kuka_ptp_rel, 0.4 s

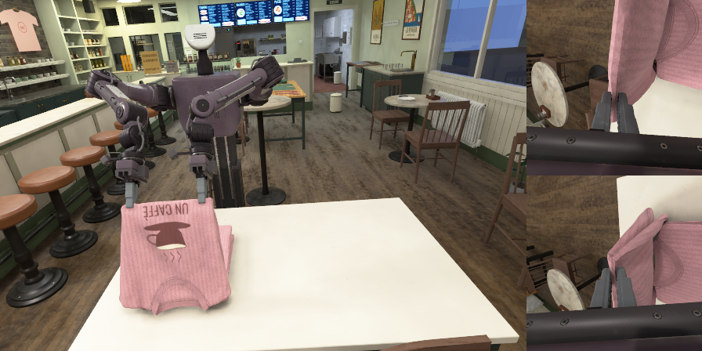R joints 114 22 -122 80 -48 -6 55, 711 -115 334, 62 5 -78, -78 -6 -62, 7. L joints 114 16 -121 80 -56 -9 -111, 694 95 333, 61 5 -79, -79 -6 -62, 8. Torso joints 830. Base. Camera 1448 344 752, -91 -8 -42, -6 100 -7

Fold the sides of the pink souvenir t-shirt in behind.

R: PTP_REL {A1 -0.35, A2 3.56, A3 -0.08, A4 7.99, A5 0.08, A6 -4.99, A7 2.46}
R: GRIP(7.8)
L: PTP_REL {A1 -0.33, A2 2.18, A3 -0.03, A4 7.59, A5 -0.53, A6 -4.42, A7 4.21}
L: GRIP(7.6)
